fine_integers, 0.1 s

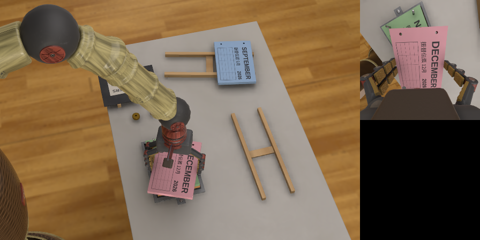R 635 -10 83, -1 0 -100, 92 -40 0, 127. Base. Camera 481 -736 1455, 13 54 -83, 97 -24 -1
63545,-958,8330,-26246,-17224,74,12716,0,0,0

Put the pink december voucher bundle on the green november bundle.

63054,2407,8000,-24730,-19244,-5,11598,-13,-8,-1
